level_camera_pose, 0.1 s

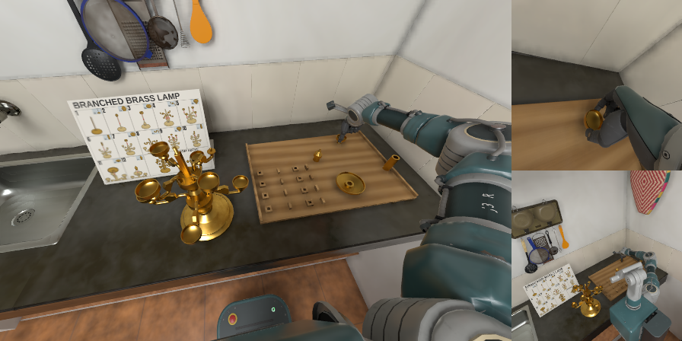R 388 497 614, -1 100 1, 49 0 87, 24, tips 15 19 124, 15 71 125, 6 44 72, -10 40 64, -21 39 58. Base. Head -10 50. Camera 543, 0 77 64, 100 0 0
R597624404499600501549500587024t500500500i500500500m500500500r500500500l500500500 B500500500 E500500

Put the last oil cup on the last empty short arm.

R597624404499600501549500587008t501518497i502483496m500500497r500500497l501501497
